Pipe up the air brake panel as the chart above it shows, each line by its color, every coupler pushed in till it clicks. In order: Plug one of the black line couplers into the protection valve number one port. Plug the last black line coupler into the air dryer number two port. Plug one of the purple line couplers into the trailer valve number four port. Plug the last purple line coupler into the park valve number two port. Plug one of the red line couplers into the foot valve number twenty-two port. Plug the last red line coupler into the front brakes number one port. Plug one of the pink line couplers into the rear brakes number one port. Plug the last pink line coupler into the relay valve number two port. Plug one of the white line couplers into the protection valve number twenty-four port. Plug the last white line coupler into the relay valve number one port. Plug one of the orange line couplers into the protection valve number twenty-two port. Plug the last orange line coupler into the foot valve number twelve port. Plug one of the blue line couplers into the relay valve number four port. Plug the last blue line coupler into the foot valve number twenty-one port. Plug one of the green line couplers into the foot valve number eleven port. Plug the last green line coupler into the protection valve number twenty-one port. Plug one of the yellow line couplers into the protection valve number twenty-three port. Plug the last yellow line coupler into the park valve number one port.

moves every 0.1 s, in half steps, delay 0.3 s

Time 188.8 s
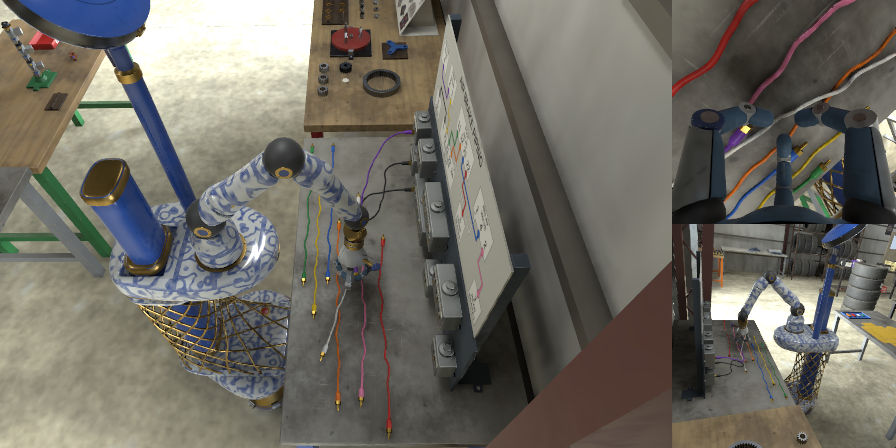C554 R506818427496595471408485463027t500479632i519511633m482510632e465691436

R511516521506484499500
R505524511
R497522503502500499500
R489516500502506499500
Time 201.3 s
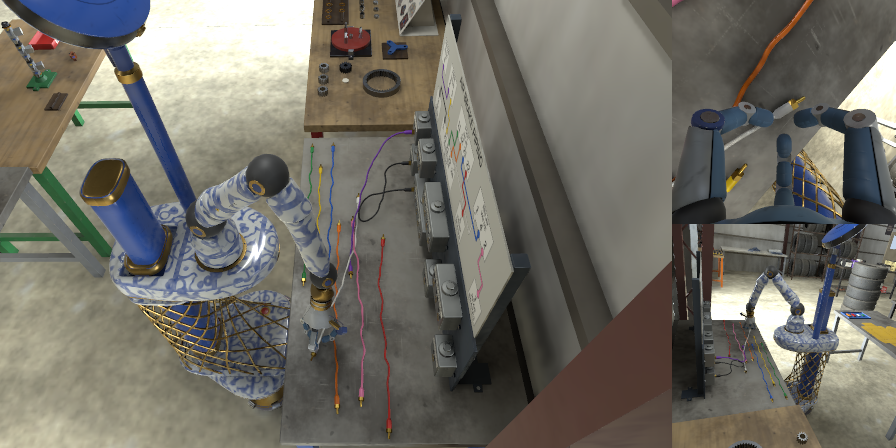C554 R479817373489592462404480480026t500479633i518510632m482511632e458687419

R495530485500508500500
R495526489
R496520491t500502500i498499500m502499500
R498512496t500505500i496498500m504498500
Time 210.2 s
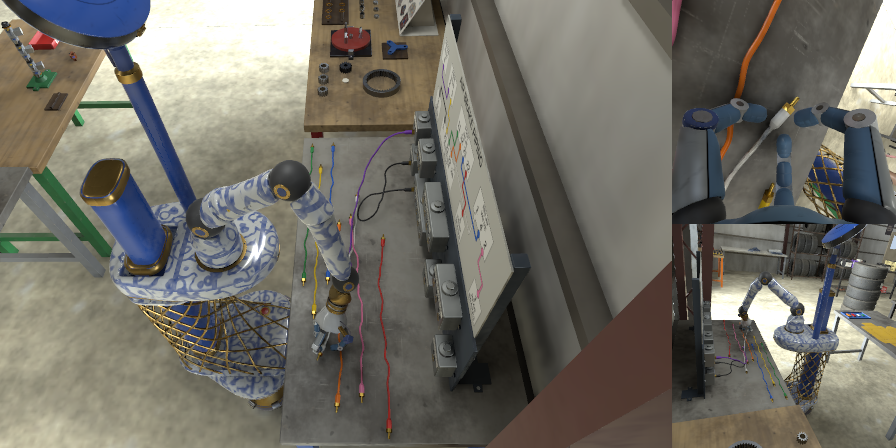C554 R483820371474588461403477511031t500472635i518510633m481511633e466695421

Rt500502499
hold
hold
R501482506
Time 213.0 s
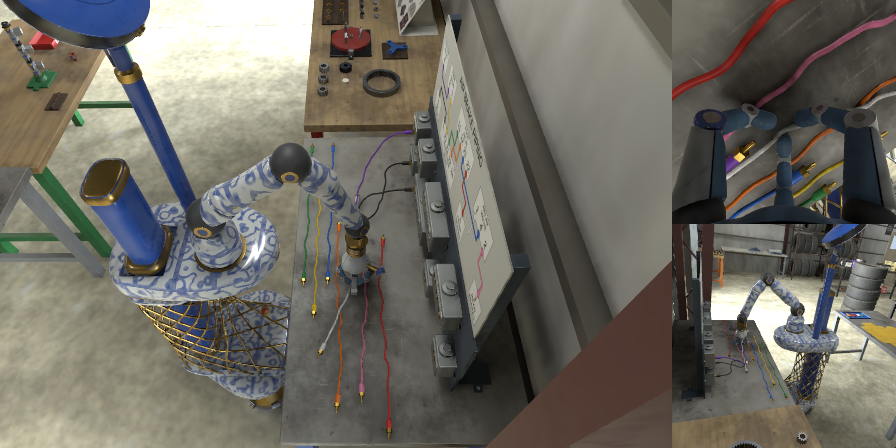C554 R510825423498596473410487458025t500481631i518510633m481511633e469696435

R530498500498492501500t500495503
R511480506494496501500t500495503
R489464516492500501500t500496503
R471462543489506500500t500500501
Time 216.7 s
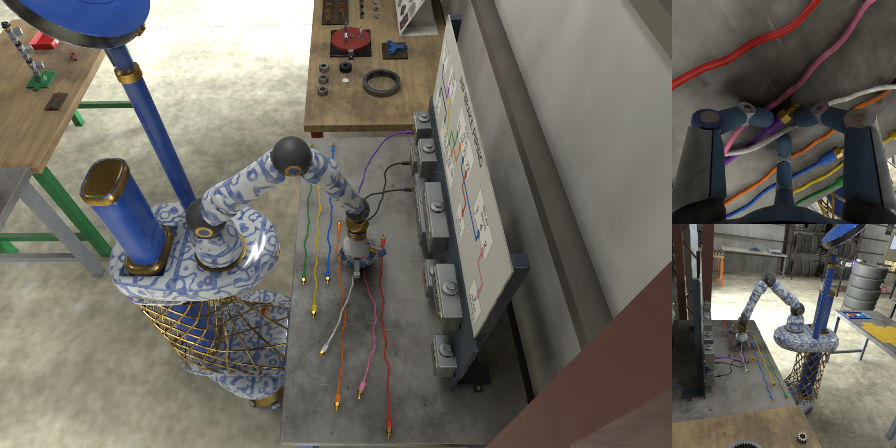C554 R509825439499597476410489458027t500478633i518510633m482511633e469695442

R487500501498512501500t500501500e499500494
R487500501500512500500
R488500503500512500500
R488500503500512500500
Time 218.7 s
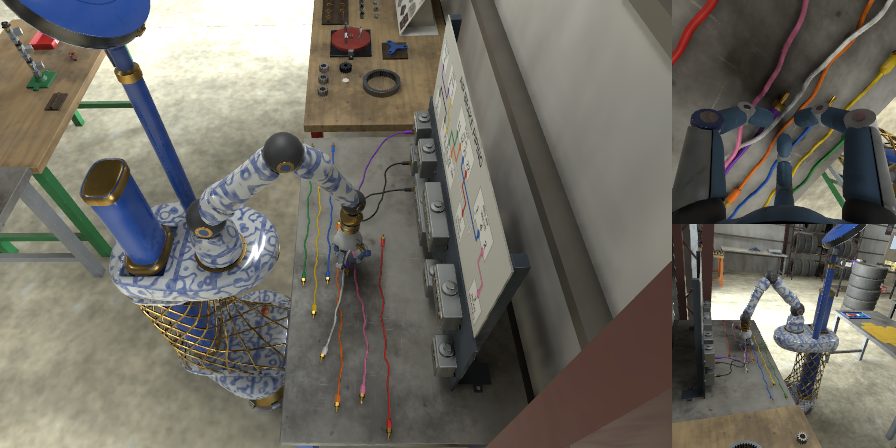C554 R500818440489596475401486491027t500478633i518510633m482511633e465690440

R492462466498500501500
R485472437
R482478414496500502500
R480480404494500502500
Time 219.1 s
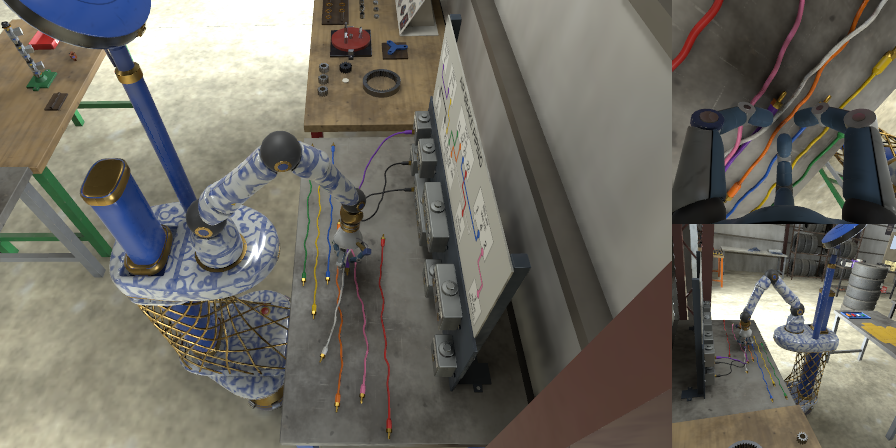C554 R500812437489596474401486491027t500478633i518510633m482511633e461687438

R479480402494498502500
R477482403495498504500
R478482400494500502500
R478484400494500502500
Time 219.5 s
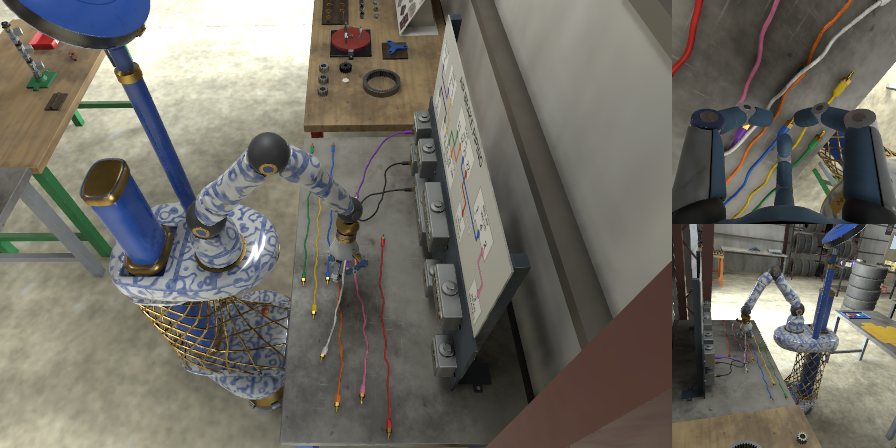C554 R496808420488595472402485491027t500478633i518510633m482511633e455682430

R479490402494498502500
R478498400494498502500
R479512402494500502500
R479524407494500502500e514518472
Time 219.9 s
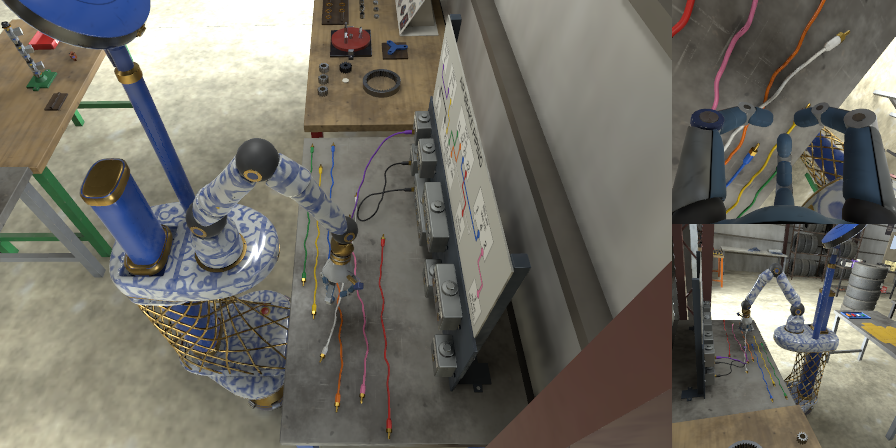C554 R491805399487594469402483490027t500478633i518510633m482511633e451680422

R484536422
R487540440496500500500
R491540465
R496534486497498499500
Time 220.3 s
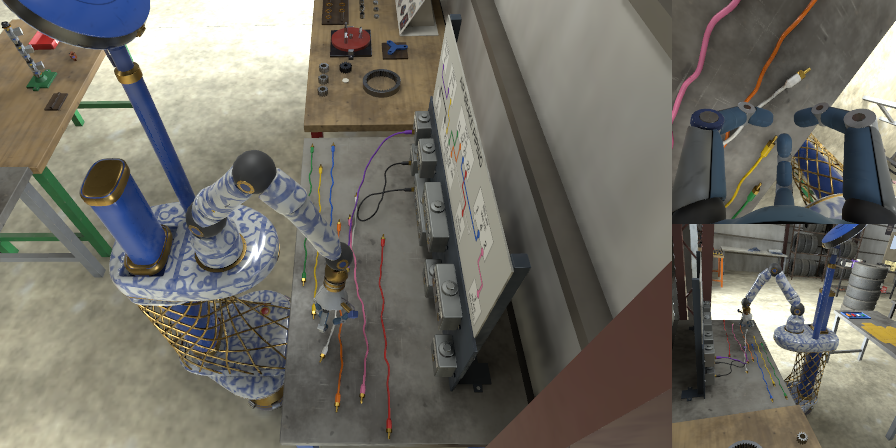C554 R486808378485593466402480490027t500478633i518510633m482511633e453684415

R501520497
hold
hold
hold
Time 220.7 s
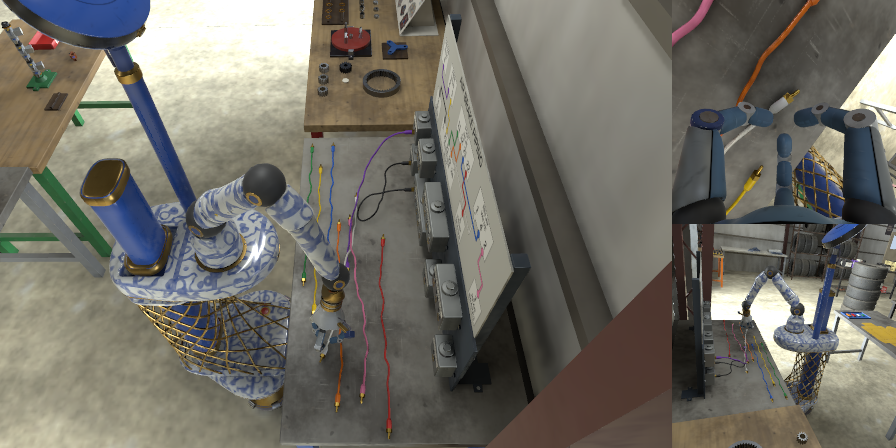C554 R484816371485592464402480490027t500478633i518510633m482511633e457689413

hold
R499512494500498500500
R498526486500496500500
R498532481500496500500
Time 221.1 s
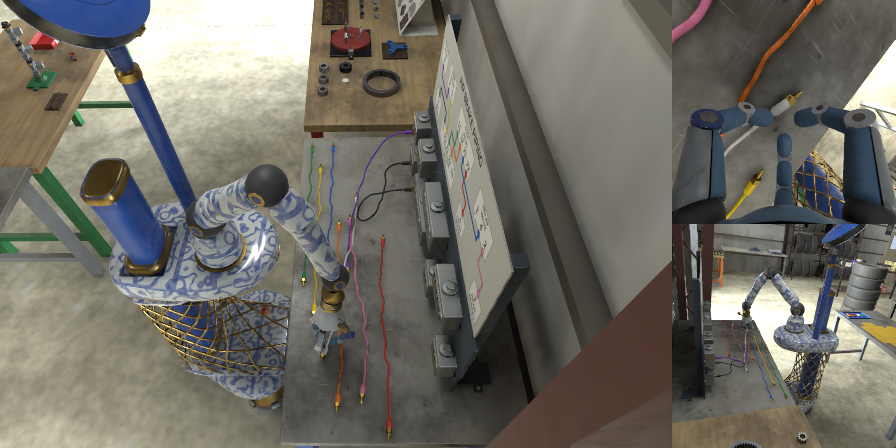C554 R484817371485592464402480490027t500478633i518510633m482511633e457689413

R499532483
R497528488500498500500
R497520493t500503500i498499500m503498499
R498512496t500505500i496498500m505497499
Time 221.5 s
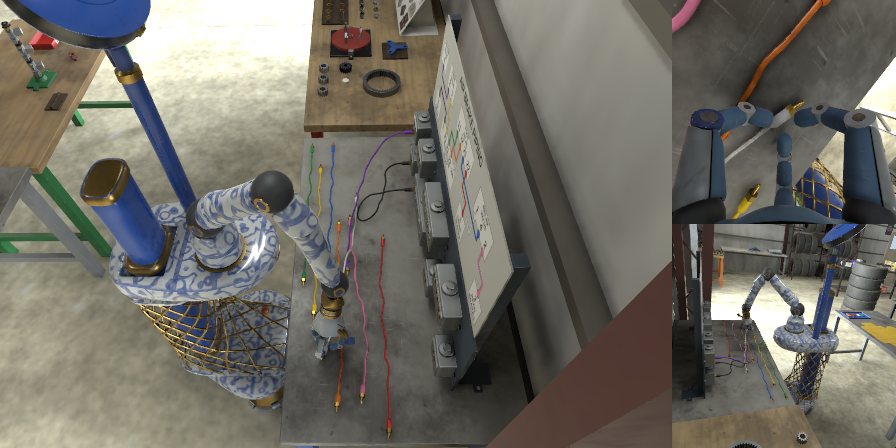C554 R484823368486592464403480488027t500478633i518510633m482511633e461693410

R498512496t500505500
R499514498t500505500m504497500
Rt500504500m499500500
R498516501i497498501m499500500
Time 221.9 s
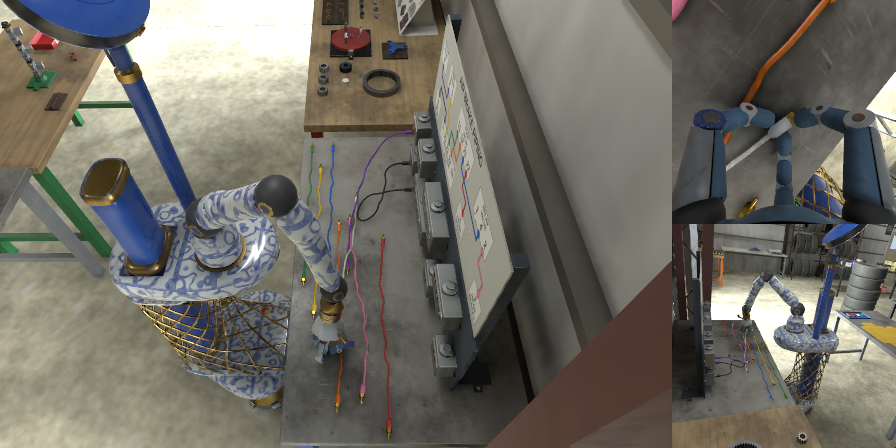C554 R484825367487592463403481487021t500482633i517510632m485509632e462695410

Rt500500499i499499501m502498499
R498514501t500502498i496498499m506496497
Rt500505497i493495497m509494495
R498510501t500506496i490494496m510494493
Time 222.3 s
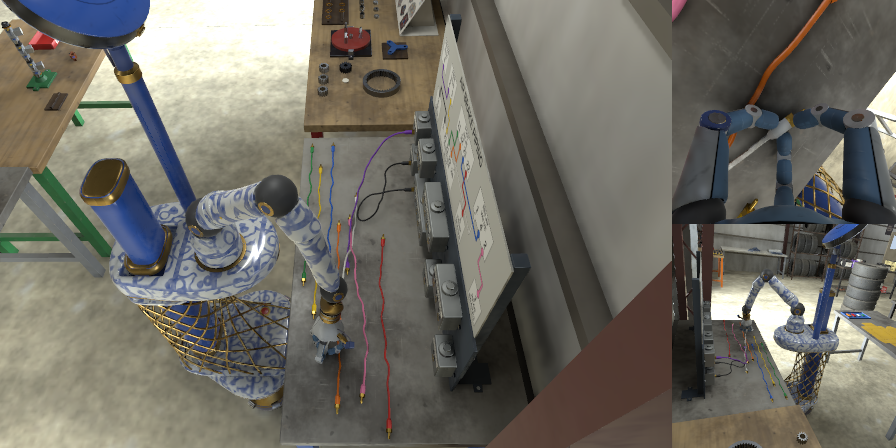C554 R484825367487592463403481487019t500485632i517510631m485509633e462695410

R498508501499500503500i492495497
R498504501486500508500t500506497m510494494
R498500501472500512500i497498500
R498498501467500514500t500506497m509493494
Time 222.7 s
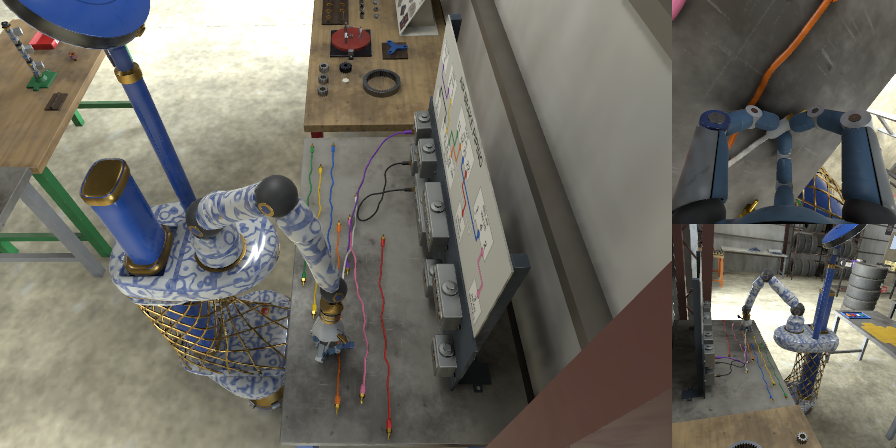C554 R484825367487592463403481488012t500486631i511506627m487508632e463695411

R497498499463500516500t500507497i498499501
R497498499463500516500
R498498501463500516500t500507496i498499501m509492493e543554575
R500498500463500516500
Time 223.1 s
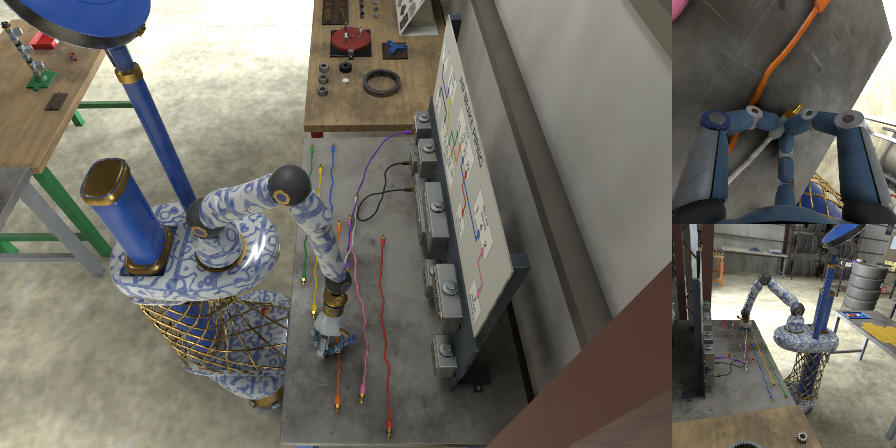C554 R484824367479579442405470494009t500486632i508504626m490509632e471700424

R500496500464500513500
R500486500476500510500t500508496i497499500m509491492
R499478498
R499482498t500507496i498499500m508491493
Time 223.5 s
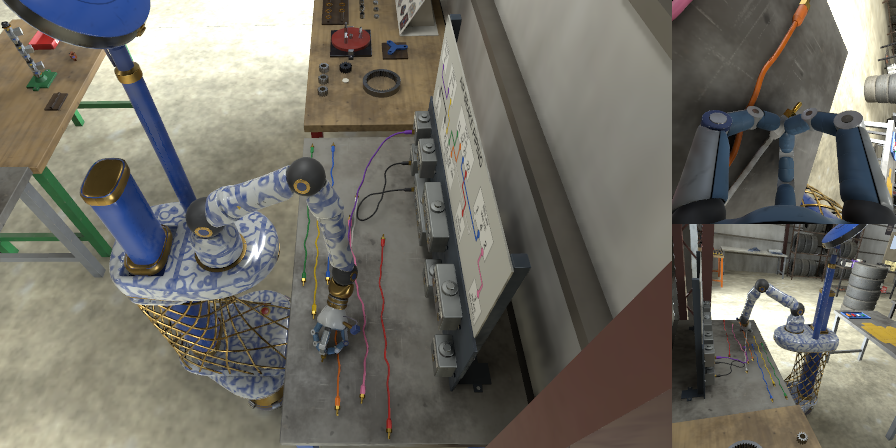C554 R484822367473561426408461502008t500487632i508504627m490510633e478709438

R497492499498500501500t500506496i500500501m507492494
hold
hold
R501478506502498499500m506492494
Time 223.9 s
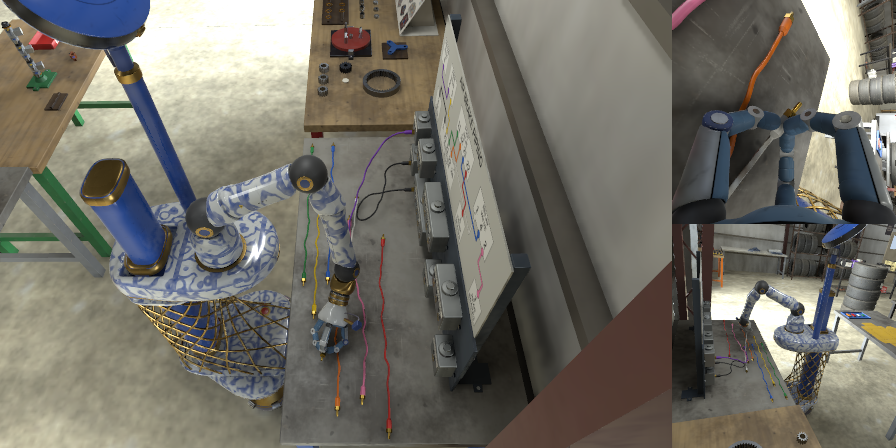C554 R483819366472559424409459503008t500487633i507504627m490510633e478709439

R502456514506496498500
R502432521509496496500t500505497i501501502
R504416524512494497500m506493495
R512406532510492498500
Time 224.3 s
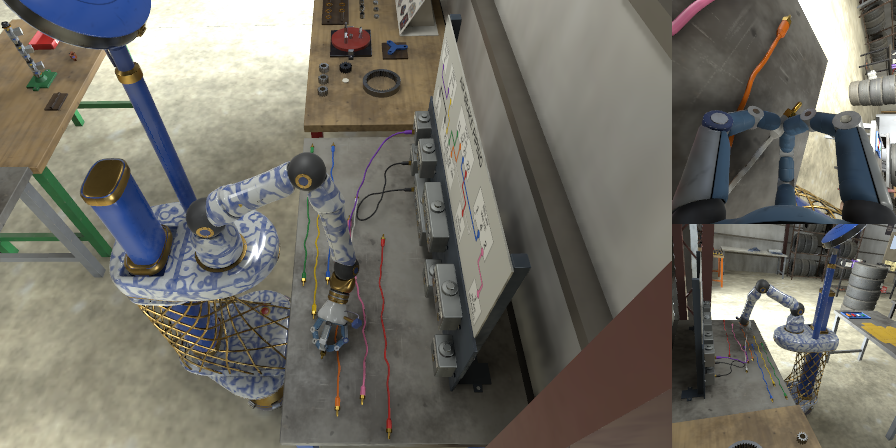C554 R484815368473561425408460501008t500487633i507504627m490510633e475704440

R518404540508492499500t500506496i500500501m507492494
R526406545504490500500i499500500m507492493
R535410546501488502500t500507496i499499500m508491493
R553422542500482500500
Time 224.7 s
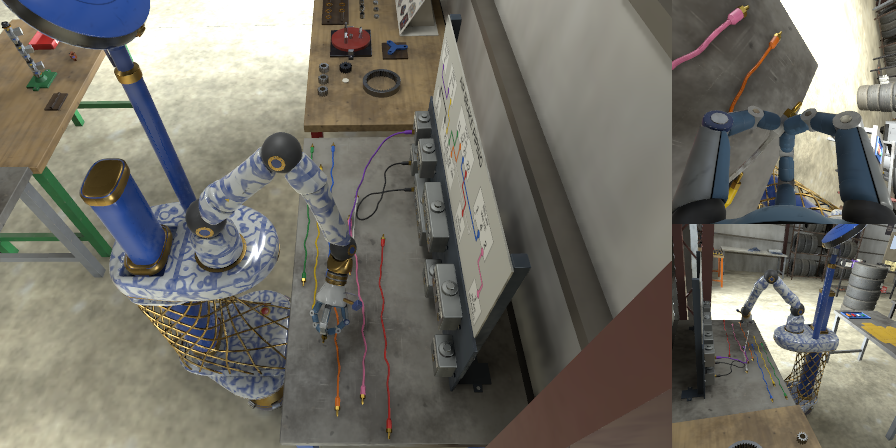C554 R486795375479567428407463492008t500487633i508504627m491510634e460685439

R570442535500474500500
R578482514501470502500
R577524492503470501500
R549564472504480500500
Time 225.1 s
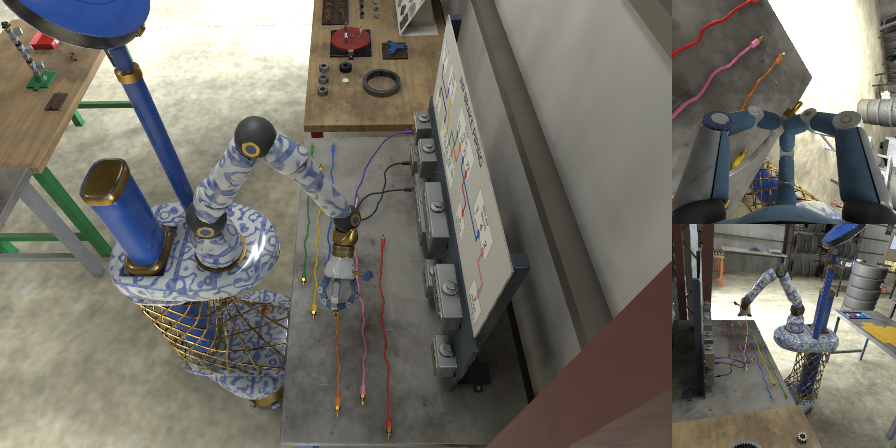C554 R497779384490567427409463479007t500487633i508504627m491510634e449678441

R517586458506492499500
R501594452508498499500
R496592456508498499500e551548487
R495582467510498498500e543544488
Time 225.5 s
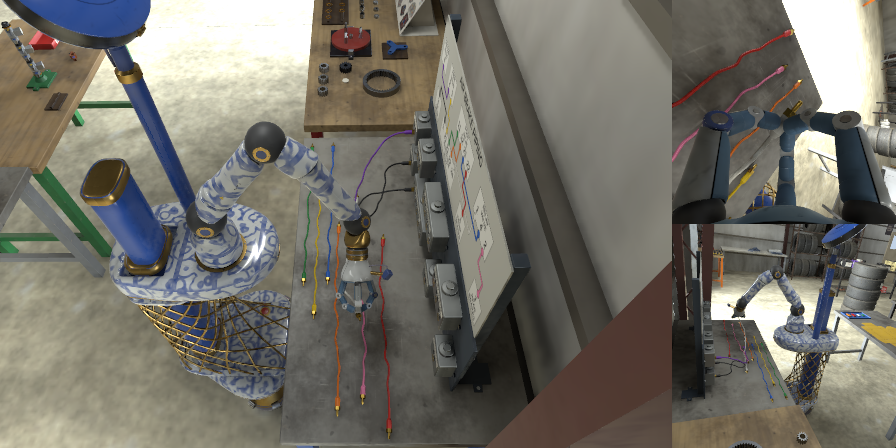C554 R508789379499569428414463465007t500487633i508504627m491510634e458684439

R495570478510500498500
R495560483508500499500
R496554486508500499500
R496550491508500499500
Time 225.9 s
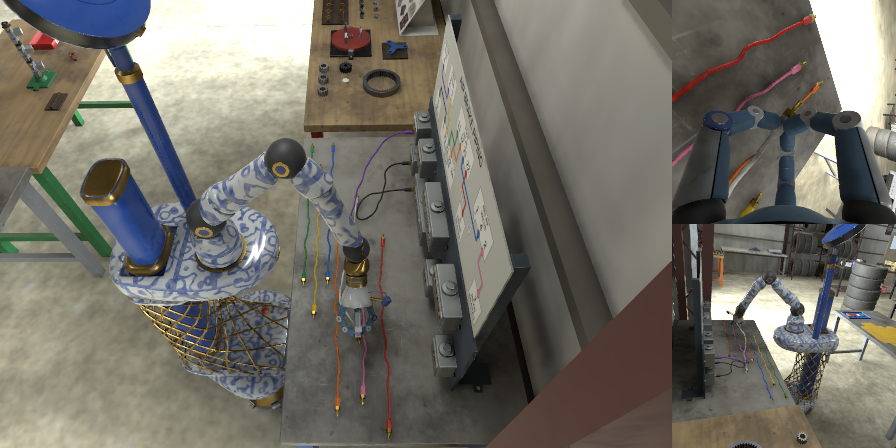C554 R508807371500574432414466463007t500487633i508504627m491510634e468694436

R496548491507500501500
R496542491507498501500
R498536494506498499500t500506496i500501502m505491494
R498520496t500505496i501502502m504492494
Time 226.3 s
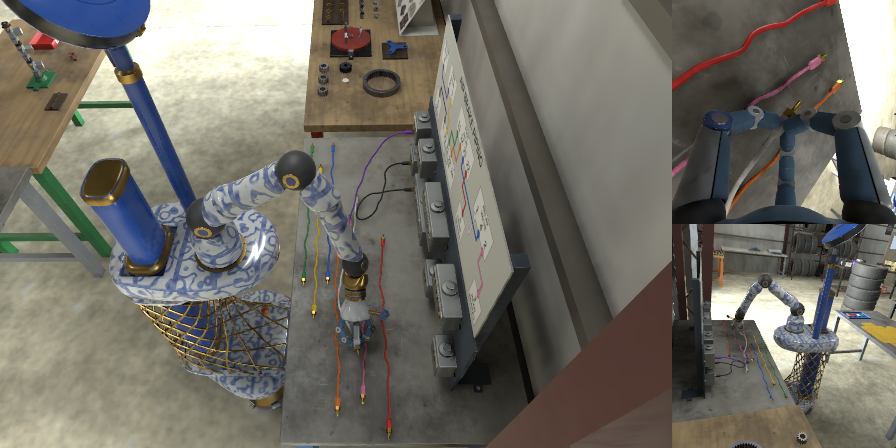C554 R507819369500577436414468462007t500487633i508504627m491510634e473701432

R499506498t500506497i500501502m506492495
Rt500507496i499500501m507492494
Rm508491493
R498500501t500508495i497499500m509490492
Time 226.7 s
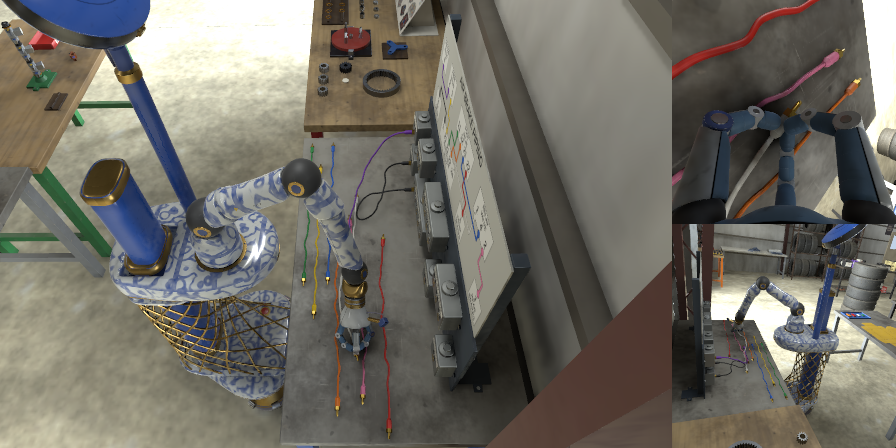C554 R507823368501579438414469460008t500487633i508504628m491510634e475703431

R497484503496502502500
R496464506492504501500
R494440511489504500500t500507495i499499500m508491492
R491422515487506499500t500507496i500500501m506492494
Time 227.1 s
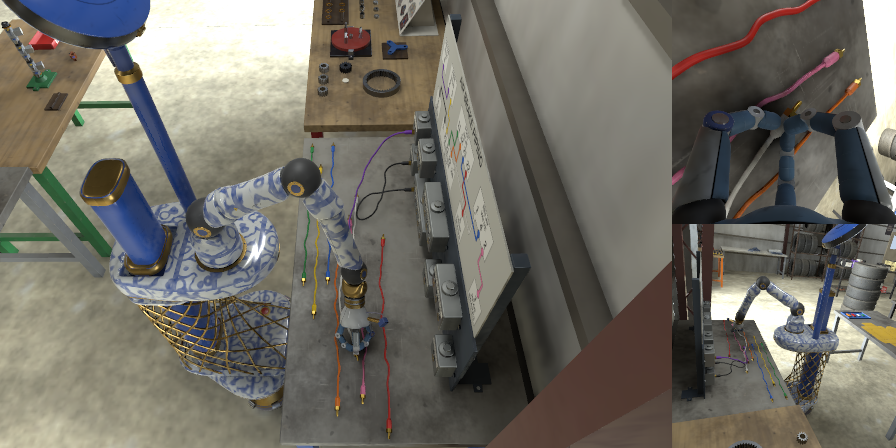C554 R506822368500578438414469460007t500487634i507504628m491510634e474702431

R492410517485506500500i499500501m507491493
R494404520483506501500t500508495i498499500m508491492
R493400525486506502500i497499499m509490491e453452527
R498400529488506503500
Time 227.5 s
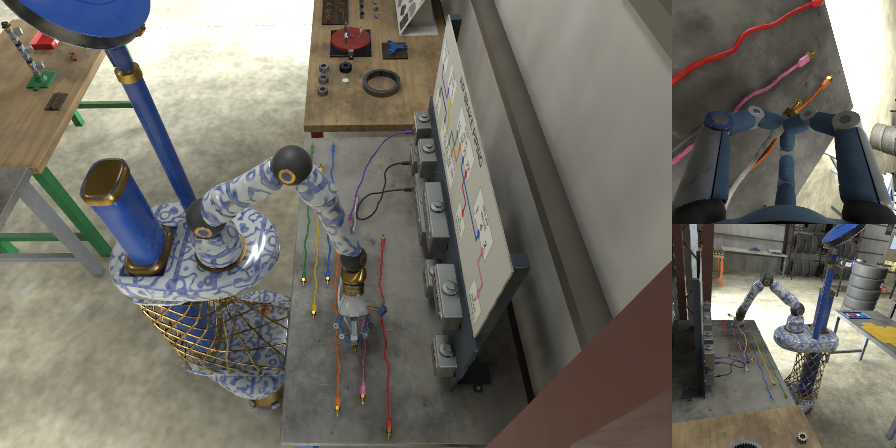C554 R505806371498573431412466466007t500487634i507504628m491510635e467693436

R499402533492504501500i498499500
R503404536494502501500
R503406538
R507408536496500502500
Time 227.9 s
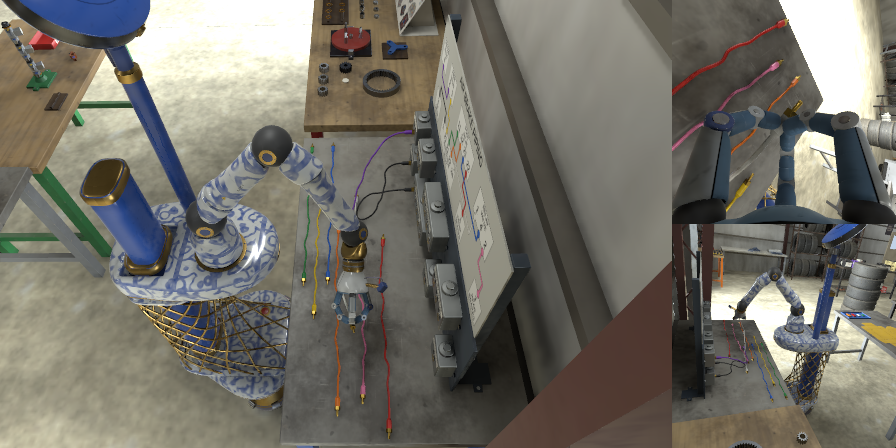C554 R504785377496567426411463472006t500487634i506503627m491510634e456682441

R522422530496494502500
R536440522496488502500
R541462513498486501500
R533480505500488500500t500509494i500500502
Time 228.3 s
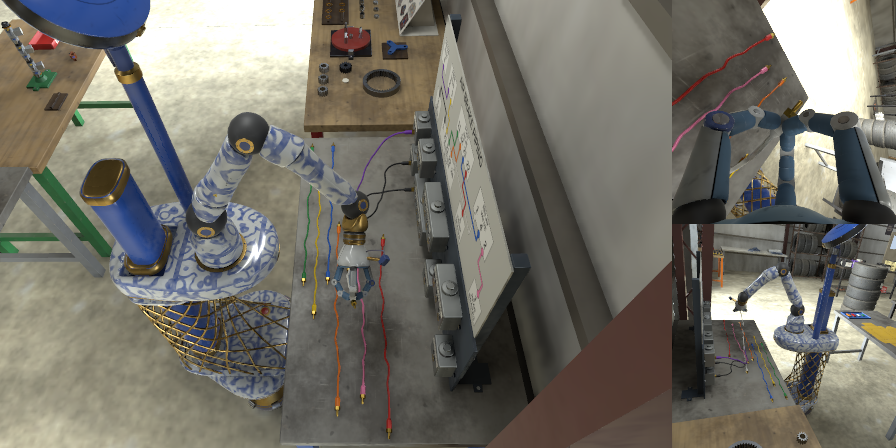C554 R506766385497565424412462471006t500487634i506503627m491510634e445675442

R518494501
R507498501
hold
R500500500
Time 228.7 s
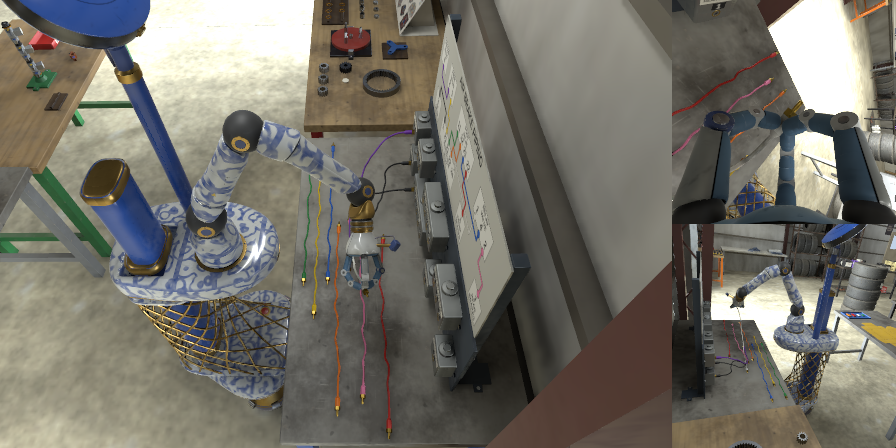C554 R513761386503565424415462465006t500487634i506503627m491510634e444675442

R499504498
R498518490
R495534478503500501500
R493554468506502499500
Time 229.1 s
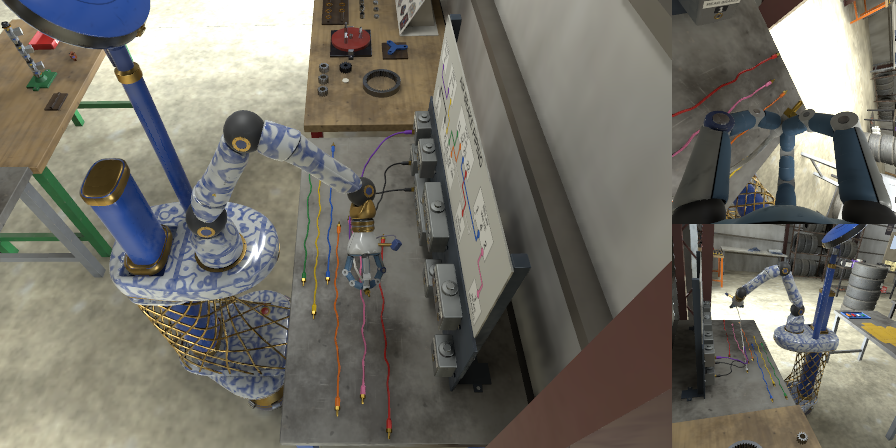C554 R513761386503564424415462464006t500487634i506503627m491510634e445675442

R491572458507504501500
R491584454507504501500
R490590452508502499500
R488594457510502498500
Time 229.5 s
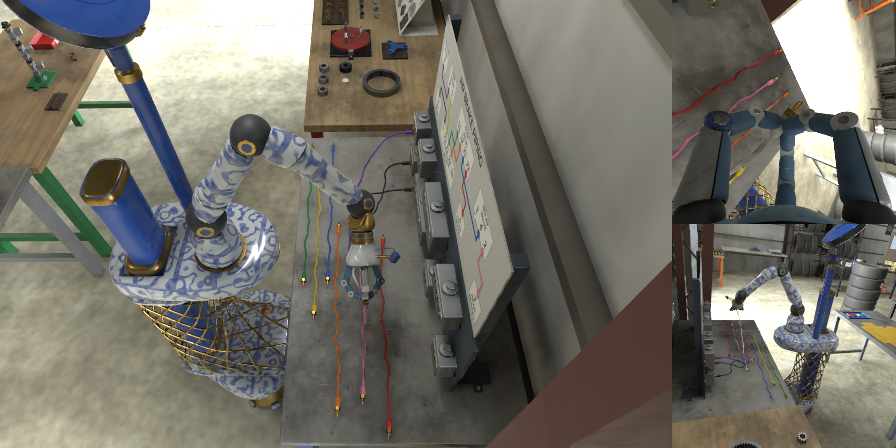C554 R512772380501567426414462465006t500487634i506503627m491510634e450678440

R490596461511504500500e550544485
R490596463511504500500
R490594467511502500500t500509493i501500502m508489491
R491588474510502498500
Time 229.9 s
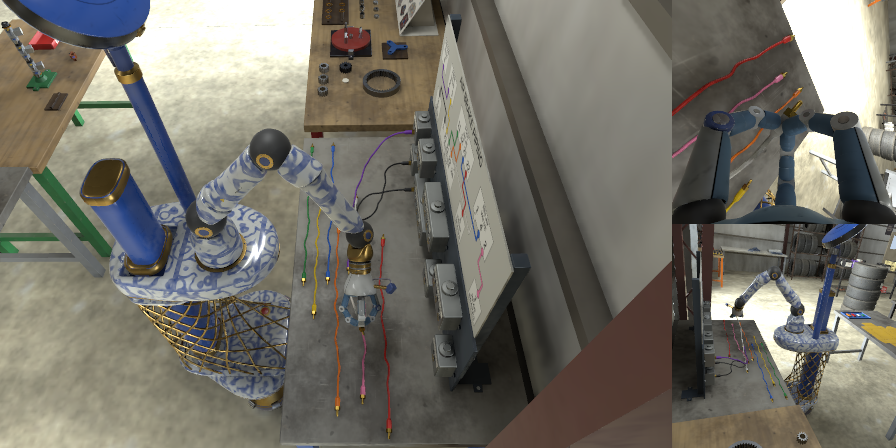C554 R509793371499571430413465465006t500487634i506503627m491510634e461687436

R494578481510502498500
R496564491508500499500
R496552495506500499500
R497544499506500499500
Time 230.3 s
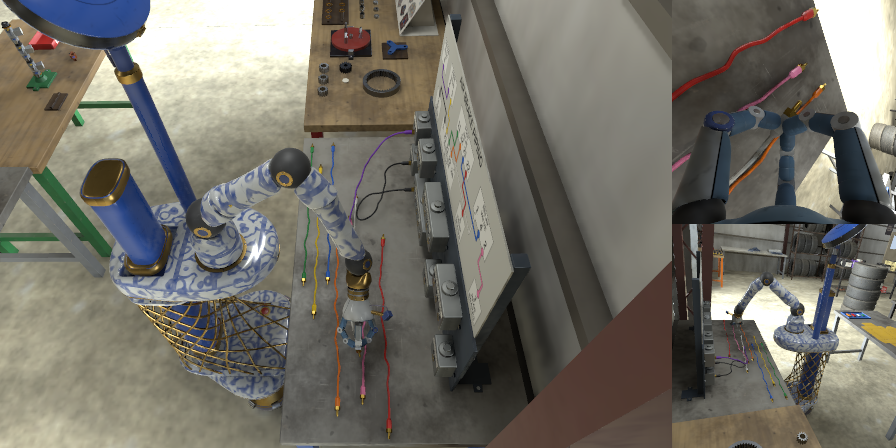C554 R508812365498576435412467465006t500487634i506503628m491510634e471698431

R499536498t500508494i502501503m507489492
R499518498t500507495i503501504m506490494
R500504500502498499500m506490493
Ri500500501m507491493
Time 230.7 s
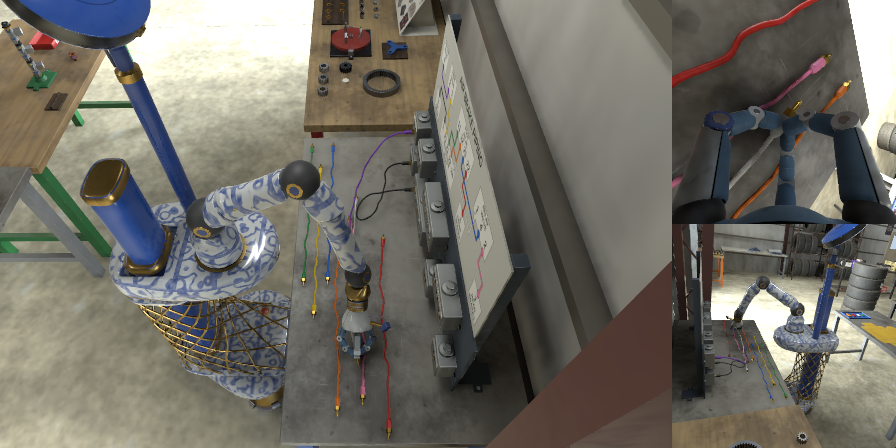C554 R507822364498578438412469464007t500487634i506503628m491510634e475704429

hold
hold
R499500503500508500500
R499500503500516500500
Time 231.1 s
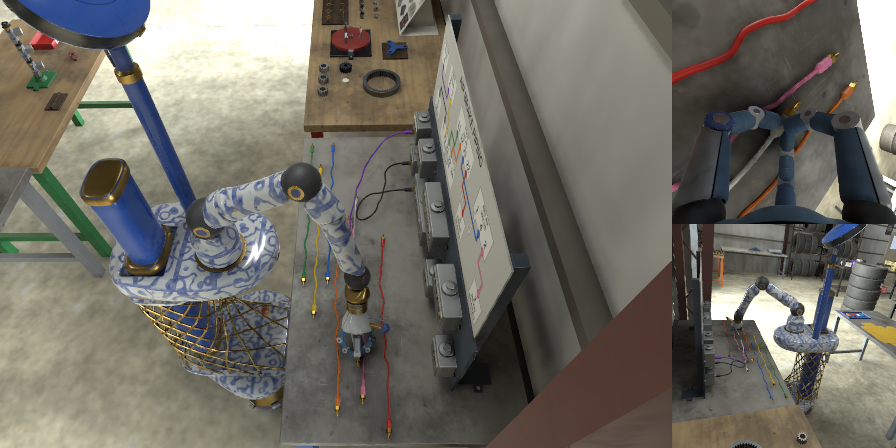C554 R507823364499579439412470463007t500487634i507504629m491510635e475704429

R498500505498522501500
R497500508498528501500
R493500509500534500500
R491498510500538500500
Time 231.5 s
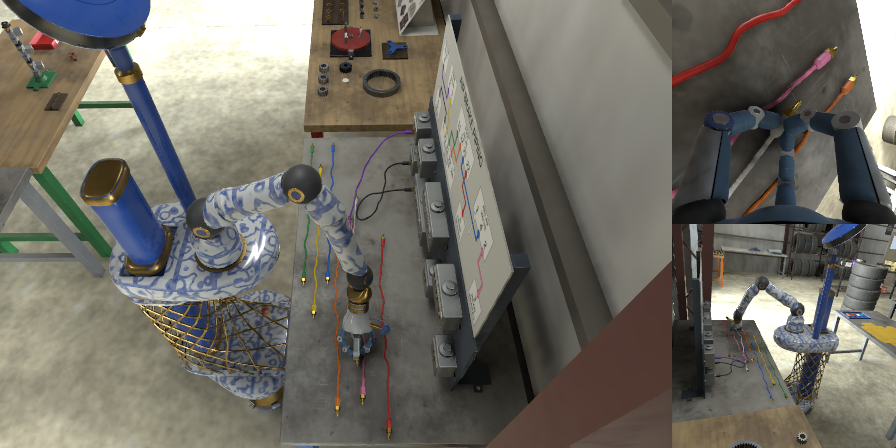C554 R507823365493579439409470472007t500487634i507504629m491510635e475705427

R487498510501538502500t500508495i498499499m508490492
R482498510501538502500i499500500m508491493
R472496512500538500500t500507495m507491493
R464494513500538500500e501502497
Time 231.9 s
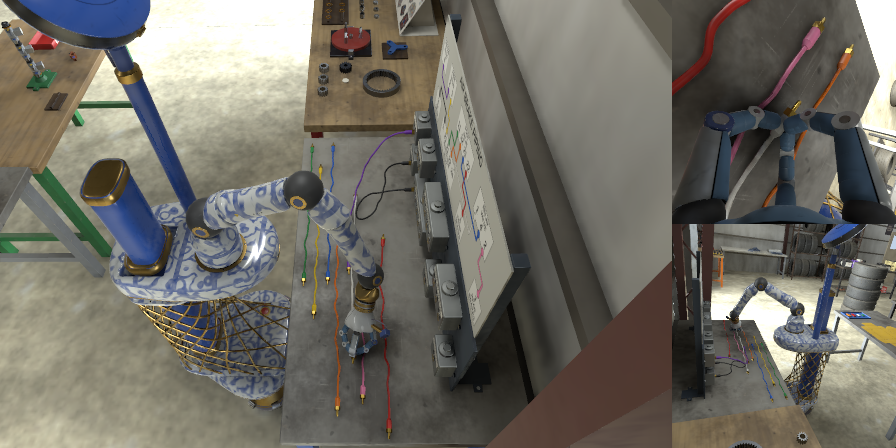C554 R505823367476579443405469497007t500487634i507504629m491510635e476708424

R458494514500536500500m507491493
R452496514501536502500t500508495i498499500m508490492e493494483
R442498517501534502500t500509494i497499499m509490491e488488472
R437502516500530500500e489488479
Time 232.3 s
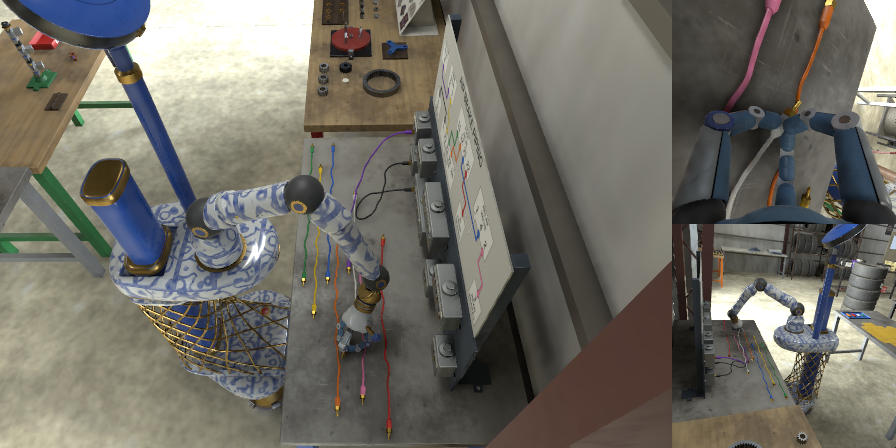C554 R497822370462579452407470523007t500487634i507504628m491510635e476708422

R451512513500520500500i498499500m509490492e494496487
R468518507501510502500t500507496m507492494e498506486
R484514503t500502498i500500501m502497498e502506488
Rt500499500i501500500m499500500e502504495
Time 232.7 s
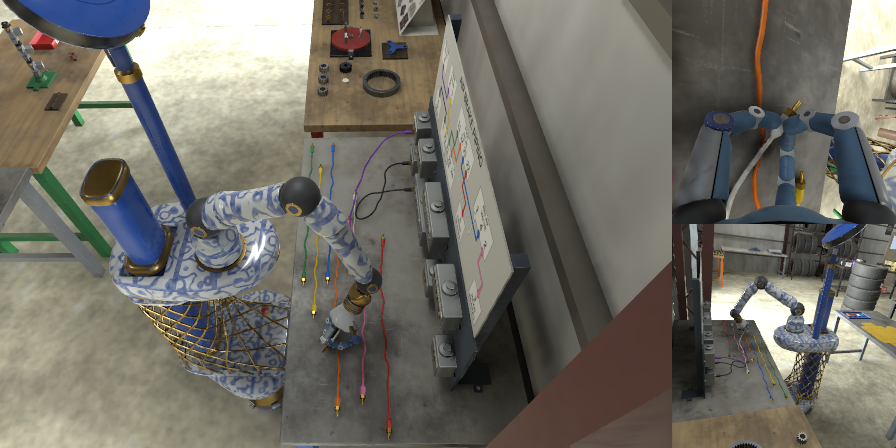C554 R485823374453579461414470542006t500487634i506504628m491510635e474706419

R496508500501500502500t500498500i502501500m499500500
Rt500497500i503502500m498501500
Rt500496501i503502501m498501500
R498506501t500493501i506503501m494502499
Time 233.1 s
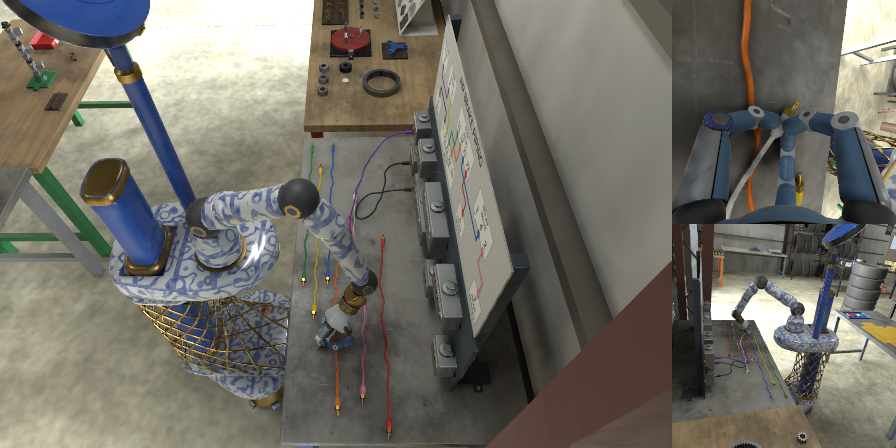C554 R483824374453579462415470544008t500487633i507504628m490511635e474706417

R498506501t500489501i509505503m491501498
Rt500488501i507504503m493500498
Rt500489502i505503503m497499499
Rt500489503
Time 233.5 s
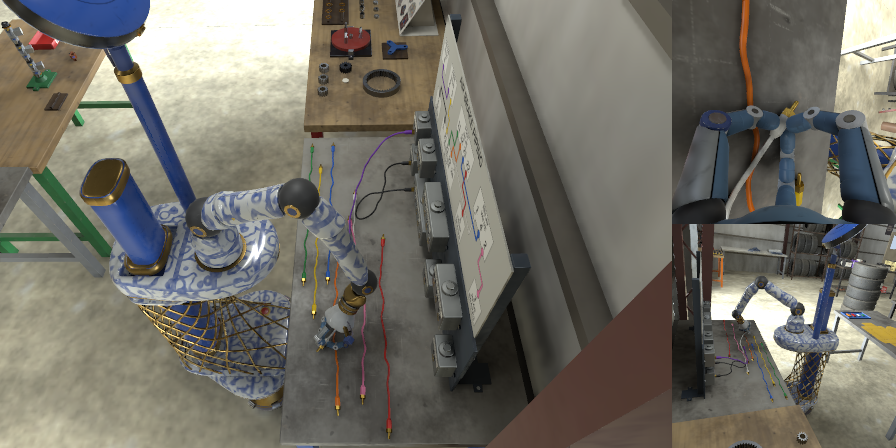C554 R483824374453579462415470544018t500484631i513507629m485513634e474706417

Rm500499500
Rt500490504
hold
Rt500490505
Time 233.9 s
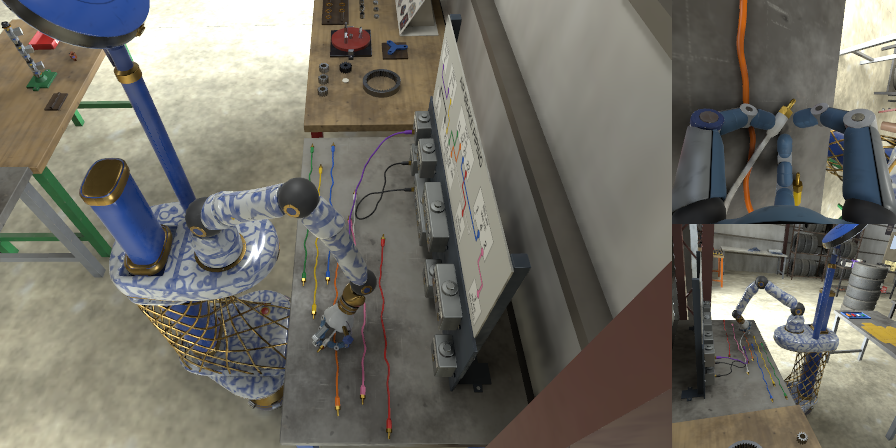C554 R482824375453579462415470544026t500480630i518510632m482512633e473706418

R504502500504496498500
R507496501508492494500t500490506
R508488503513486490500t500492505
R509480505516484487500t500496503
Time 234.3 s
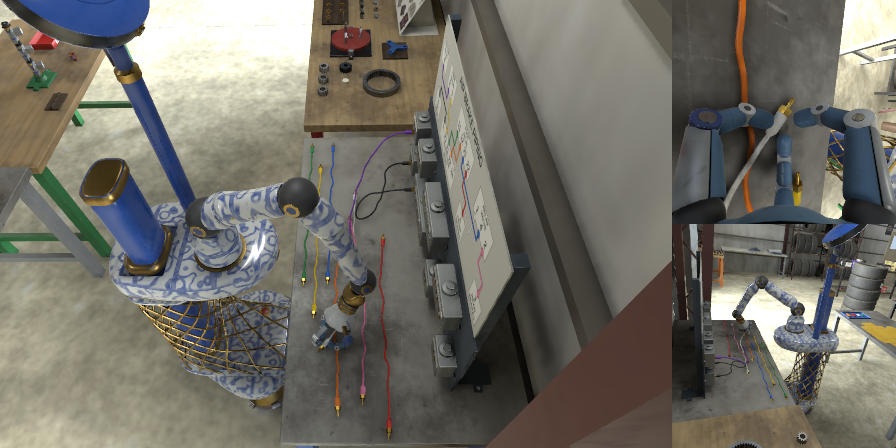C554 R483823375454580462414471543027t500477631i518510632m481511633e473705418

R507476506518484486500t500501501
R507476506518486486500t500507498
R506482504514488487500t500507497
R503488503509492492500t500505497
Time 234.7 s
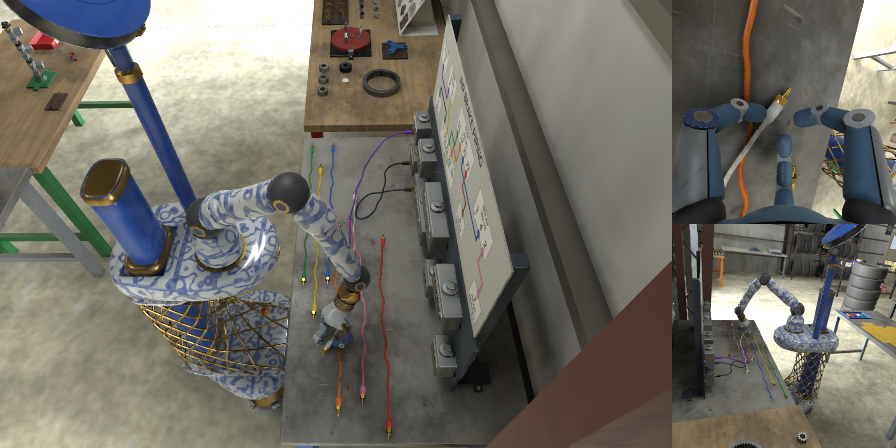C554 R485820376466588466408476531032t500471636i518510632m481511633e466697415

R501492502
R500498500t500501499
hold
hold
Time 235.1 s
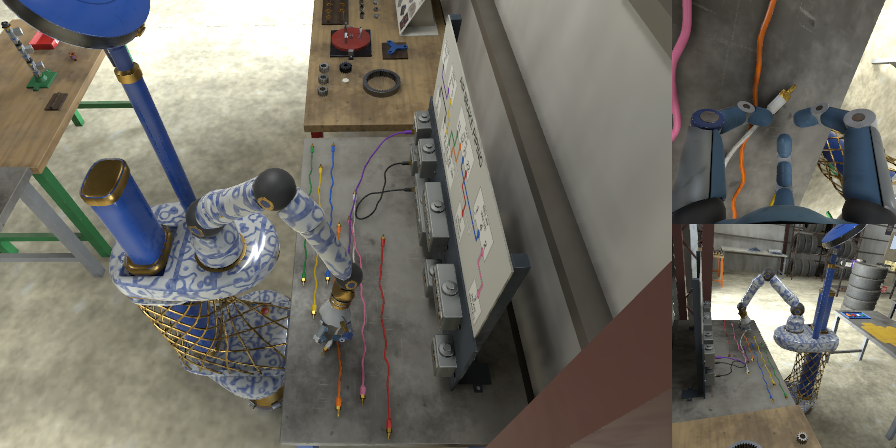C554 R486817377474592470405480523027t500478633i518510632m481511633e461692413

R501480502
R501464508502498499500
R505468533502490499500
R513482560500482500500
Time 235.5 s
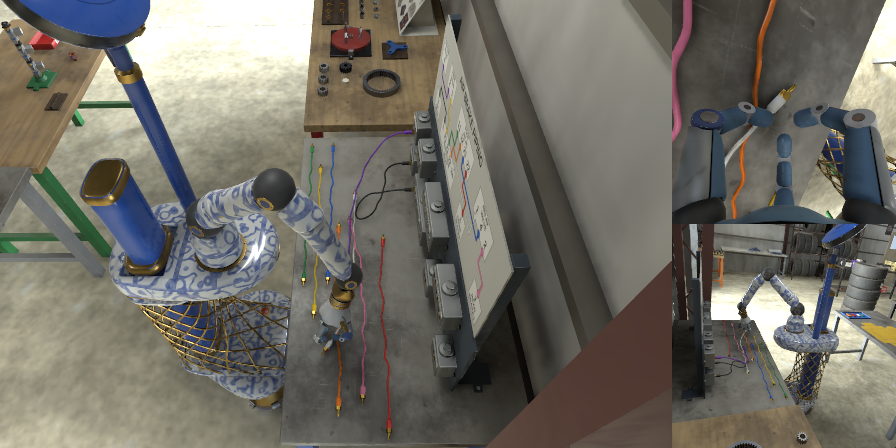C554 R486816377474592471405480523027t500478632i518510632m481511633e460691413

R520492581498476501500
R523496593500472500500
R523500597501470502500
R523500599501470502500
